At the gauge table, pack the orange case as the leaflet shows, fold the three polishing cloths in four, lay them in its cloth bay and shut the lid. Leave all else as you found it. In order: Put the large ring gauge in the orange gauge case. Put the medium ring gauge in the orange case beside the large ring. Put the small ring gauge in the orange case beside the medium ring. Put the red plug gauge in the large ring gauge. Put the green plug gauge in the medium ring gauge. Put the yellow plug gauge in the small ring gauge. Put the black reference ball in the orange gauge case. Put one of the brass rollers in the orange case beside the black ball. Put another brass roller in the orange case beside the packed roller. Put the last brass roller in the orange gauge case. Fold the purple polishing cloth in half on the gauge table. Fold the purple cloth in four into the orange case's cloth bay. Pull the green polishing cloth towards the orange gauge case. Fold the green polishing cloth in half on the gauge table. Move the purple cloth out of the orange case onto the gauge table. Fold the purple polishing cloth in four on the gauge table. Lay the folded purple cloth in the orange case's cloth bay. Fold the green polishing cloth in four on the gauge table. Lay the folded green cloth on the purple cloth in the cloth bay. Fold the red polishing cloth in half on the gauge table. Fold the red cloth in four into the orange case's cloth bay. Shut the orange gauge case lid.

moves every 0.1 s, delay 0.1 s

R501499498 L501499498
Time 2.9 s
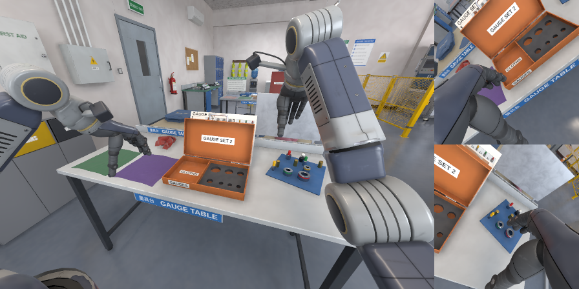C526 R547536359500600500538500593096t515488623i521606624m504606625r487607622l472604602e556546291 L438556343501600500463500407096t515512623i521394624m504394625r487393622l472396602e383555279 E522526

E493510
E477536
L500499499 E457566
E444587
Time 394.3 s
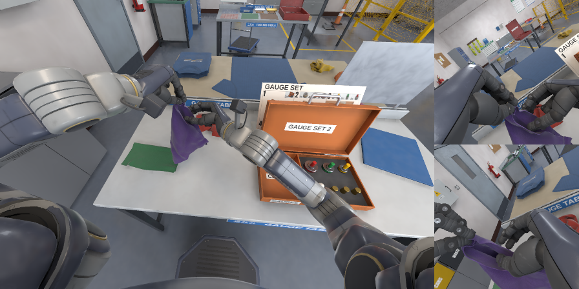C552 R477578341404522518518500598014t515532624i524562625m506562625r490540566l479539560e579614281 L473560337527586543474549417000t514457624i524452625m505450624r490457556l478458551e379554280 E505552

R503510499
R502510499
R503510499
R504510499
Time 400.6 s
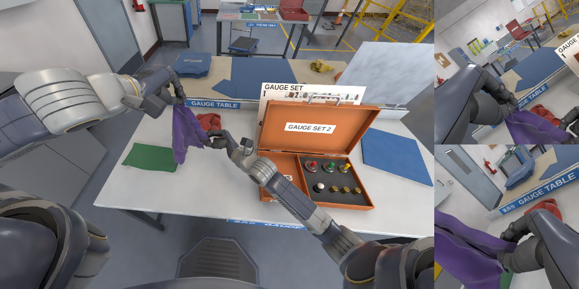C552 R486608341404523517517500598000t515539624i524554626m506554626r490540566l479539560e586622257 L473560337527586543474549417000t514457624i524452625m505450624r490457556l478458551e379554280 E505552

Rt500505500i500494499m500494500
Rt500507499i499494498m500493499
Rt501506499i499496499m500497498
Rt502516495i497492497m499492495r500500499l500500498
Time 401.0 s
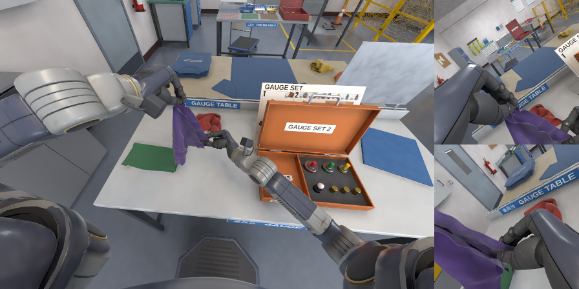C552 R486608341404523517517500598000t515538626i525550626m507551627r490540566l479539560e586622257 L473560337527586543474549417000t514457624i524452625m505450624r490457556l478458551e379554280 E505552

Rt503524490i496488495m498488493r500500497
Rt503528488i495486494m498486492l501500497
Rr500500497
Rr500500497l501501497
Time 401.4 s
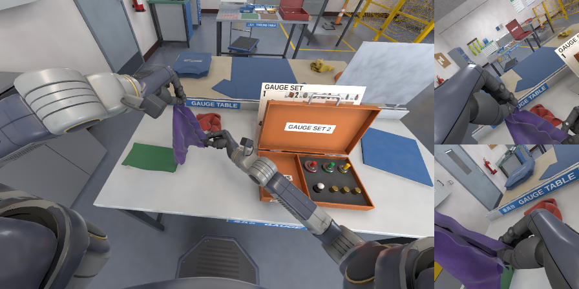C552 R486608341404523517517500598000t516541625i526550626m506549625r490540563l479539557e586622257 L473560337527586543474549417000t514457624i524452625m505450624r490457556l478458551e379554280 E505552

hold
Rr500500497l500500498
Rr500500497l500500498
Rl500500498
Rr500501498l500501498
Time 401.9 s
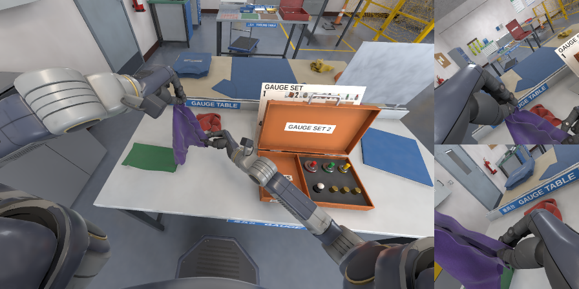C552 R486608341404523517518500598000t516541625i526550626m507549626r490540559l479540554e586622257 L473560337527586543474549417000t514457624i524452625m505450624r490457556l478458551e379554280 E505552

Rr500501498l500501498
hold
Rr499501499l500501499
Rl500501499
R503500498500501498500r499502499 L500500499500502501500
R507499496500501496500 L500501498500504502500
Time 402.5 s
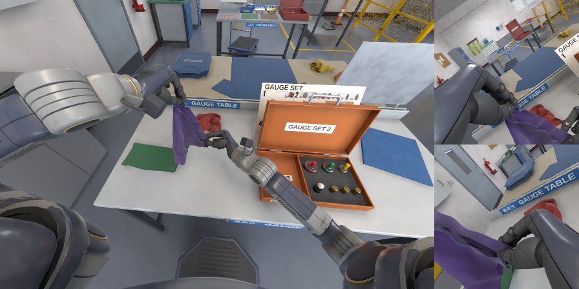C552 R486608341404523517518500598000t516541625i526550626m507549626r490541557l478542551e586622257 L473560337527586543473549417000t514457624i524452625m505450624r490457556l478458551e379554280 E505552

R510498495500501494500 L499502498500506503500
R512498494500501492500 L499504498500508504500
R513498494500501491500e515490506 L499504498500509504500
R514497494500501491500e516489507 L498504498500510505500
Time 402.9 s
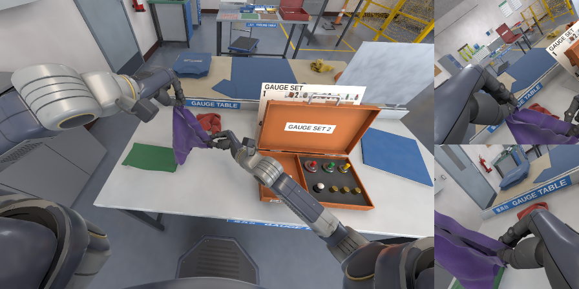C552 R490608339407533519519498598000t516541625i526550626m507549625r490543556l478542551e588621257 L473562337526588540462548421000t514457624i524452625m505450624r490457556l478458551e378557278 E505552

R513497494500500490500e513490506 L498504498500510505500
R512497493500500490500e511490506 L498504498499509505500
R511497493500501490500 L499504498499509505500
R511497494500501491500 L499504498500510505500
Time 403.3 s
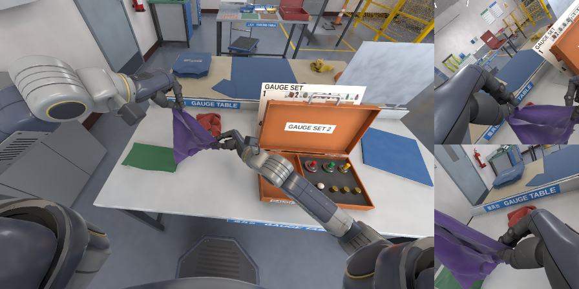C552 R496607337414546520520495598000t516541625i526550626m507549625r490543556l478542551e594616259 L471564336525590535448543427000t514457624i524452625m505450624r490457556l478458551e377560275 E505552

R511495494500500491500 L498503498500510505500
R511494494499500490500 L498503498500510505500e499505499
R511494494500501490500 L498504498500510504500
R510493495500501490500 L498504498500509505500
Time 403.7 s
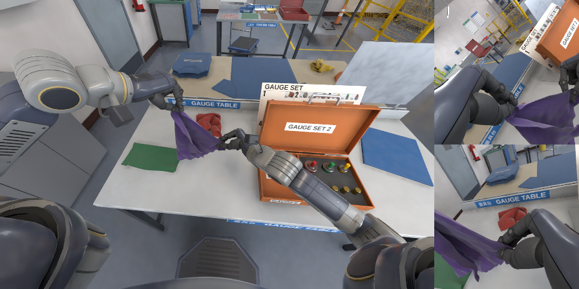C552 R501605335421559520520493598000t516541625i526550626m507549625r490543556l478542551e598611263 L471566336524592531434539436000t514457624i524452625m505450625r490457556l478458551e377562275 E505552

R510492495500500490500 L498503498500509505500
R509491495500500491500e509482516 L498503498500510505500
R508492494500500491500 L499504498500510505500
R508491494500500490500 L499503498500509505500
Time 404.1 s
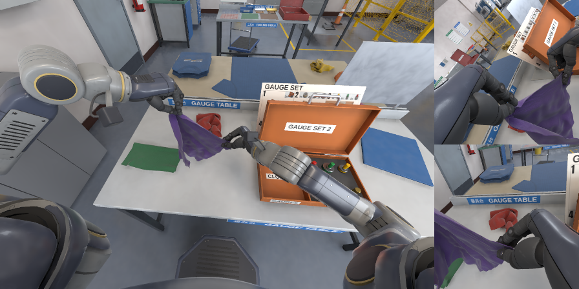C552 R506602333431569521519490598000t516541625i526550626m507549625r490543556l478542551e601605269 L470568335521594528422534447000t514457624i524452625m505449625r490457556l478458551e377565276 E505552

R508491495500500490500 L498504497500509505500m499516490
R507491495500500490500m498489494 L498504498500510505500
R507490495500500490500 L498503498499510505500e502498506
R506489495500500491500 L498503498499509505500
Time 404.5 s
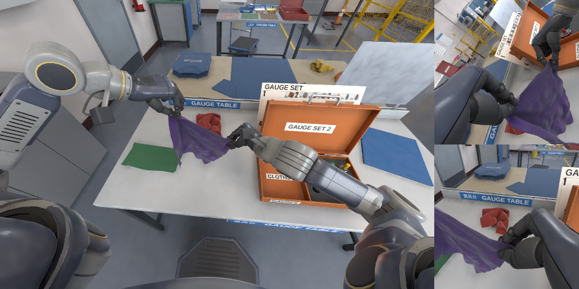C552 R509599331442579521518487598000t516542625i526550626m504547625r490543556l478542551e603598277 L469570335518595524413527459000t514457624i524452625m506449625r490457556l478458551e378567278 E505552

R506490495500500491500m502492495 L498504498500509505500
R506490495500499490500e500476518 L498504498500510505500
R504489495500499490500e498475519 L498503498500510505500
R503489496500500491500e495477519 L498503498500509505500
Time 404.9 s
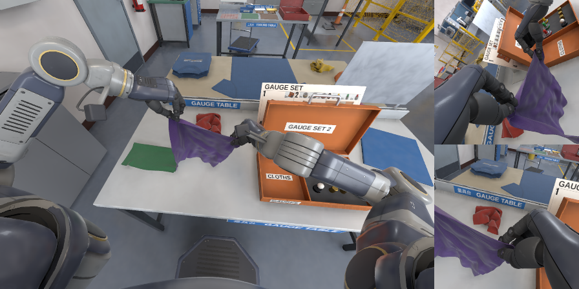C552 R512594329456587521515484598000t516542625i526550626m503546624r490543556l478542551e603586287 L468573334514597521405520474000t514457624i524452625m506448625r490457556l478458551e380566282 E505552

R503489496500500491500 L498504498500509505500
R502489496500500490500 L498504498500510505500
R502488496500499490500 L498504498500510505500
R502488495500499490500 L498504498500509505500
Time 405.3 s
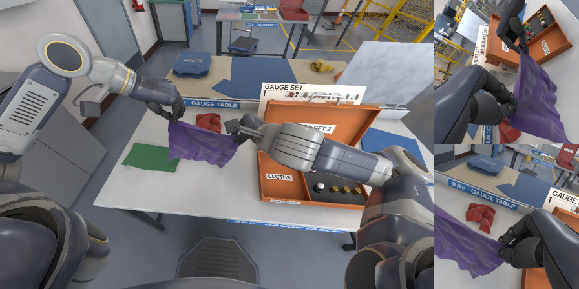C552 R513590328468592521512483598000t516543625i527550626m503546624r490543556l478542551e600578293 L467574334511597519402514487000t514457624i524452625m506448625r490457556l478458551e381566284 E505552

R501488495500499490500 L498504498500509506500
R500488496500499491500e491470512 L498504498500509506500
R501489497500500491500e494468510 L498504498500509505500
R501490496499500492500e494472508 L498503498500508504500
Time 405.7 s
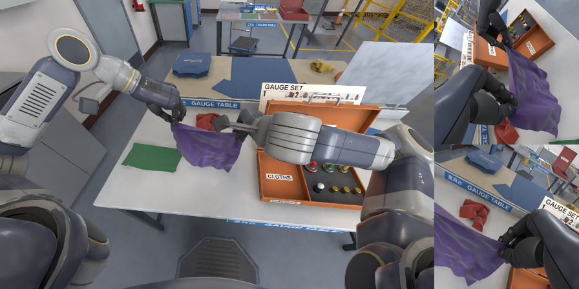C552 R514585327481596520509481598000t516543624i527550626m503546624r490543556l478542551e595567300 L466577333506598518400506501000t514457624i524452625m506448625r490457556l478458551e383565288 E505552

R500492497499499494500e496477504 L498503498500506504500e502494504
R500494498500499496500e497482501 L499501498500504503500
R501497498500500497500e500489501 L499501498
R502500498500500499500e500497499 L499501499
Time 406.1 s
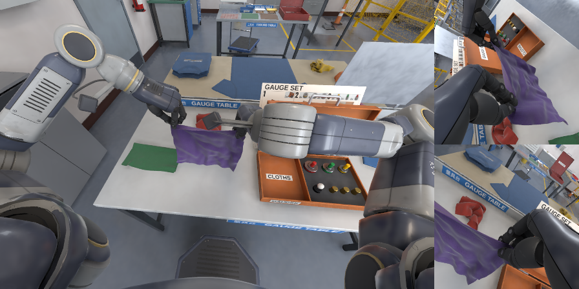C552 R514582326489597520506481598000t516543624i527551626m503546623r490543556l478542551e593556302 L466578333504598517401502510000t514456624i524452625m506448625r490457556l478458551e384564289 E505552

Re503500498
hold
hold
hold
